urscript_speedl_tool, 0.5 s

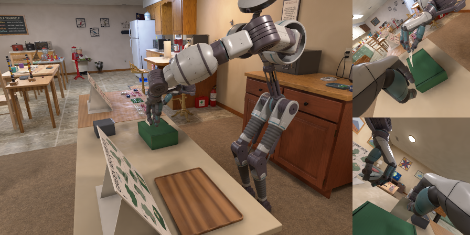R -132 395 1250, -58 76 -28, -69 -65 -32, 0, tips 22 50 152, 29 65 155, 6 65 155. L -115 415 1070, -1 100 -1, 43 0 -90, 18, tips 21 -39 153, 30 -77 154, 6 -77 154. Base. Camera 586, -1 35 94, 100 2 0

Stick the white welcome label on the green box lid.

speedl(in_tool([-0.003, -0.047, 0.033, 0.00, 0.00, 0.07]), a=5) # right
rq_move(255) # right
set_thumb([0.000, 0.000, 0.000]) # right
set_index([0.000, 0.000, 0.000]) # right
set_middle([0.000, 0.000, 0.000]) # right
speedl(in_tool([0.006, -0.121, 0.017, 0.00, 0.00, 0.00]), a=5) # left
rq_move(215) # left
set_thumb([0.000, 0.000, 0.000]) # left
set_index([0.000, 0.000, 0.000]) # left
set_middle([0.000, 0.000, 0.000]) # left
set_base([0.000, 0.000, 0.000])
